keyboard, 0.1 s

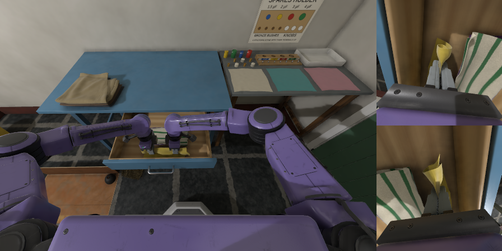R -67 676 310, -4 99 -14, 0 -14 -99, 7. L -194 676 308, 4 99 -14, -1 14 99, 7. Base. Head 0 55. Camera 1400, 0 82 57, 100 0 0

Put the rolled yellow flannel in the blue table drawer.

R> f2 w2 x1 L> a1 f2 w1 x2
